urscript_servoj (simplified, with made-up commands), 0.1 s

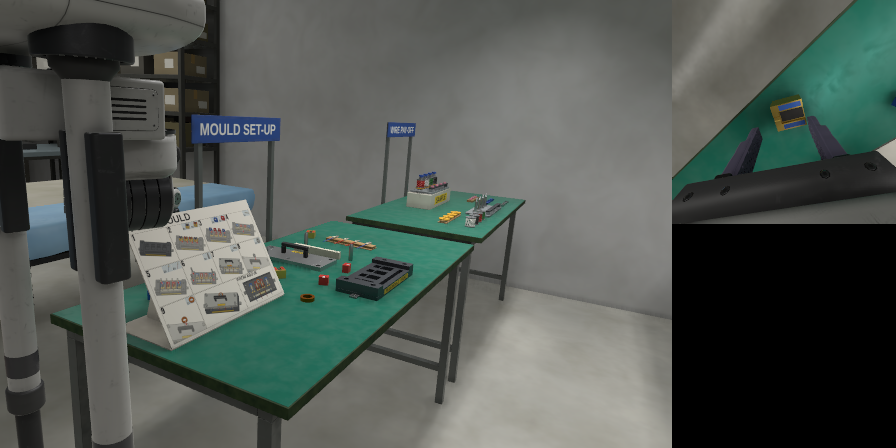R joints -82 81 94 56 96 82 134, 627 531 38, -1 0 -100, 95 -32 -1, 64. Torso joints 681. Base. Camera -143 -716 523, 76 61 -22, 63 -77 6
servoj([-1.4340, 1.4060, 1.6438, 0.9730, 1.6671, 1.4252, 2.3472])
rq_move(106)
set_torso([0.681])
set_base([0.000, 0.000, 0.0000])

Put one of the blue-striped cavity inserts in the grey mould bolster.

servoj([-1.4317, 1.3943, 1.6510, 0.9674, 1.6751, 1.4089, 2.3489])
